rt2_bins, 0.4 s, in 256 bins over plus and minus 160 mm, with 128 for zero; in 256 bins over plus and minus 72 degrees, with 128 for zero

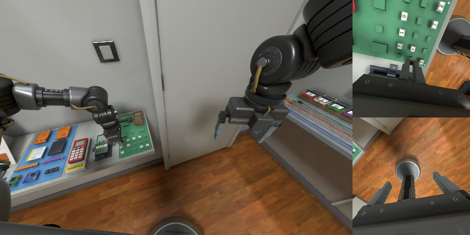R 354 -158 320, 0 0 -100, 0 -100 0, 110. L 479 333 52, 0 0 -100, -91 -41 0, 10. Camera 133 6 594, 72 5 -69, 7 -100 0

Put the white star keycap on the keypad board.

0 128 128 128 128 128 128 0 99 186 135 128 128 129 254
